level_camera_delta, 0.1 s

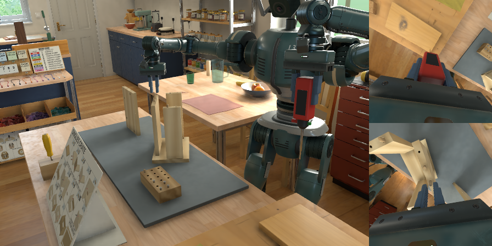R -157 421 1487, -1 100 0, -99 -1 12, 15. L 292 277 829, -6 99 -13, -72 4 69, 42. Base. Camera 737, -2 37 93, 100 5 0

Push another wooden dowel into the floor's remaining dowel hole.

R500500500500500500485 L500499500500500500490 B500500500
